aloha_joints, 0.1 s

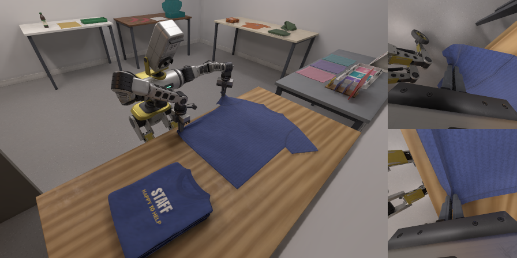R joints 133 19 -123 120 -58 59 -9, 325 -56 835, -1 0 -100, 100 -2 -1, 5. L joints 121 110 -99 132 96 -112 -37, 231 420 847, 0 0 -100, 87 50 0, 3. Torso joints 241. Base. Camera 972 -550 1540, -56 51 -65, 66 75 2
[2.106, 1.928, -1.729, 2.301, 1.673, -1.948, -0.638, 0.03, 2.322, 0.326, -2.151, 2.096, -1.007, 1.036, -0.157, 0.04, 0.241, 0.000, 0.000, 0.000]

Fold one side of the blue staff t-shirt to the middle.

[2.030, 1.987, -1.621, 2.337, 1.707, -1.965, -0.664, 0.00, 2.349, 0.319, -2.133, 2.154, -0.998, 1.018, -0.103, 0.06, 0.240, 0.000, 0.000, 0.000]
